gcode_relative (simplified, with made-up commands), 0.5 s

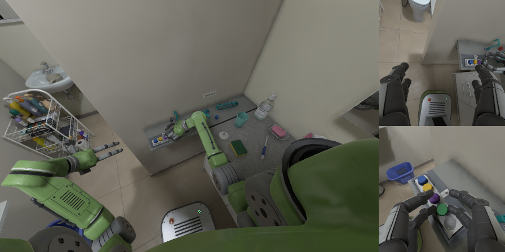R 569 -14 954, 30 67 -68, 91 -41 0, 29, tips 18 -23 146, 18 22 147, -18 19 146, -18 -19 146. L 448 288 1077, 55 -25 -80, 8 -94 34, 126, tips 18 74 147, 18 -74 147, -18 -74 147, -18 74 147. Base. Head -16 53. Camera 104 -20 1623, 58 -17 -80, -28 -96 0

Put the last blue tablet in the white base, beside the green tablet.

T1 G91 G1 X5.0 Y-15.2 Z22.7 A0.0 B0.0 C-3.8 S49.4
T1 M100 (thumb) 0.0 -3.4 0.0
T1 M100 (index) 0.0 3.6 0.0
T1 M100 (middle) 0.0 9.2 1.1
T1 M100 (ring) 0.0 -10.5 0.8
